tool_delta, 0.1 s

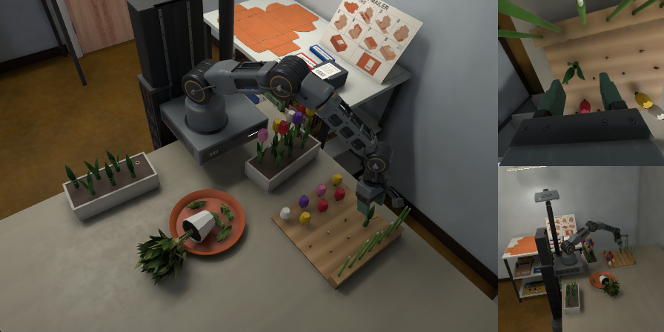R 430 922 624, 14 97 -20, -81 0 -58, 57. Base. Camera 1058, 4 77 64, 100 -5 0

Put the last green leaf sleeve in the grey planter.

R500486502501501497500 B500500500
